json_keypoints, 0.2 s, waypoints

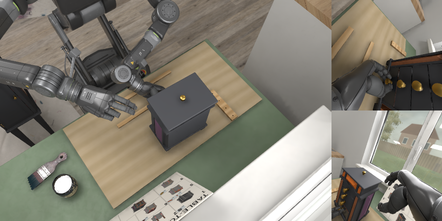R 619 -190 1088, 35 50 -79, 79 29 53, 60, tips 15 9 125, 24 84 125, 7 84 126, -10 40 66, -22 39 59. L 609 -13 849, 98 -3 -20, 10 -80 59, 11, tips 15 -33 124, 23 -59 125, 5 -59 125, -10 -41 57, -22 -41 52. Base. Camera 1002 -327 1887, -34 26 -90, 59 80 1
{"right": {"points": [576.9, -250.0, 1183.2, 586.8, -201.9, 1066.6, 650.5, -178.5, 1109.2], "thumb": [14.5, 9.0, 124.7], "index": [23.7, 84.4, 125.5], "middle": [6.8, 83.9, 125.6], "ring": [-9.7, 40.4, 66.0], "little": [-21.7, 39.3, 59.3]}, "left": {"points": [491.4, -8.9, 873.8, 610.3, -25.2, 858.4, 607.4, -0.7, 840.4], "thumb": [15.3, -33.1, 124.2], "index": [23.4, -58.7, 125.3], "middle": [5.4, -58.6, 124.8], "ring": [-10.0, -41.4, 56.6], "little": [-21.6, -41.2, 51.5]}, "base": [0.0, 0.0, 0.000]}

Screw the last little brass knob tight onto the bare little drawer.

{"right": {"points": [577.1, -250.0, 1183.1, 586.9, -202.0, 1066.5, 650.8, -178.5, 1109.2], "thumb": [14.5, 9.1, 124.8], "index": [23.6, 84.5, 125.5], "middle": [6.8, 84.0, 125.6], "ring": [-9.7, 40.4, 66.1], "little": [-21.5, 39.2, 58.8]}, "left": {"points": [490.9, -19.8, 869.3, 609.8, -22.4, 850.5, 608.0, -2.8, 846.7], "thumb": [16.8, -49.9, 119.0], "index": [21.9, -50.2, 122.4], "middle": [5.4, -52.0, 122.0], "ring": [-10.0, -43.4, 55.6], "little": [-21.0, -40.5, 52.0]}, "base": [0.2, 0.2, 0.000]}
